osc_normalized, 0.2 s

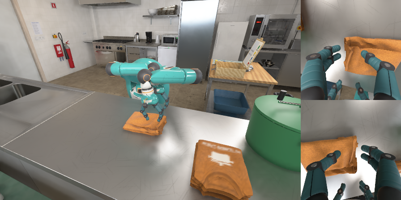R 399 244 113, 0 18 -98, -3 98 18, 50, tips 0 -34 145, 12 33 147, -12 33 147. L 537 246 115, 0 18 -98, 2 -98 -18, 50, tips 0 34 146, 12 -33 146, -12 -33 147. Base. Camera 1146 450 576, -83 -30 -48, -34 94 -1

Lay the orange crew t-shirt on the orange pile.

[0.005, -0.127, 0.044, -0.020, 0.000, -0.014, 0.19, 0.000, -0.006, 0.000, 0.000, 0.000, 0.000, 0.000, 0.006, 0.000, 0.002, -0.128, 0.043, -0.008, 0.004, 0.000, 0.19, 0.000, 0.000, 0.000, 0.000, 0.000, 0.000, 0.000, 0.000, 0.000, 0.000, 0.000, 0.000]
